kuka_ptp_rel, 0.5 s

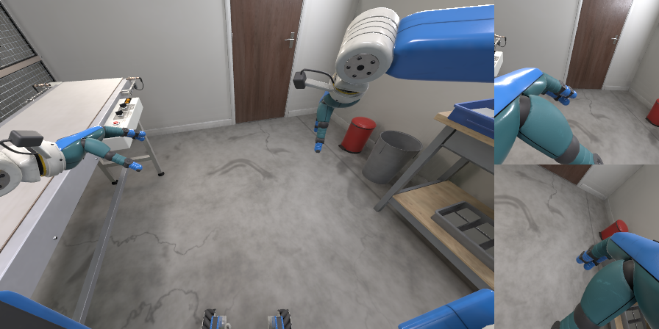R joints 117 77 -95 119 90 -80 85, 516 -180 193, -12 4 -99, 93 -34 -13, 96, tips 15 -12 123, 21 105 125, 4 107 126. L joints -7 65 28 135 77 -55 70, 475 270 183, 31 -77 -56, -95 -31 -9, 96, tips 15 12 123, 21 -106 124, 4 -106 125. Torso joints 555. Base. Head 0 43. Camera 136 6 451, 73 0 -68, 0 -100 0

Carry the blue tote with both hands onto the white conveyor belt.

R: PTP_REL {A1 0.18, A2 -0.10, A3 0.07, A4 0.18, A5 0.06, A6 -0.18, A7 0.27}
R: GRIP(95.7)
L: PTP_REL {A1 -0.36, A2 -0.22, A3 0.46, A4 0.03, A5 0.31, A6 -0.03, A7 -0.36}
SET_base({forward 124.7, left -91.9, turn_left -18.55})
